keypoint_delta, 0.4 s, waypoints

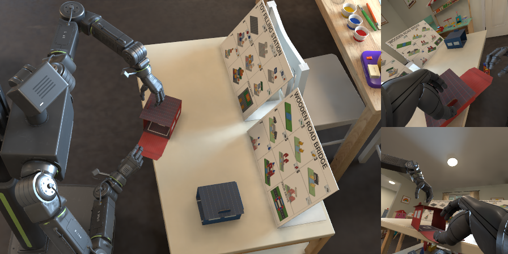R -100 1641 969, 26 37 89, 60 -78 15, 33, tips 13 17 104, 20 62 105, 5 62 105, -9 34 55, -18 33 50. L -51 1555 1141, -14 97 -19, -90 -4 44, 42, tips 13 -12 105, 18 -67 105, 3 -66 105, -11 -67 102, -23 -69 92. Base. Camera 1680, 6 83 55, 100 -7 0

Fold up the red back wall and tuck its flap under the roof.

R511519489522539467482522503t500500500i500501500m500500499r500500500l500500500 L499505500497499501505499497t500500500i500500501m500500501r500500500l500500500 B500500500
